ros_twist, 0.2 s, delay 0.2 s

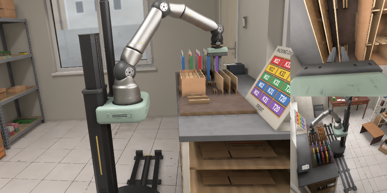R 545 266 993, 0 0 -100, -100 0 0, 16. Base. Camera 298 -1296 1251, -12 96 -25, 99 11 -7

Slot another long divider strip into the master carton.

twist: {linear: {x: 0.001, y: -0.116, z: -0.060}, angular: {x: 0.00, y: 0.00, z: 0.00}}
gripper: {position: 0.016}
cmd_vel: {linear: {x: 0.000, y: 0.000}, angular: {z: 0.00}}
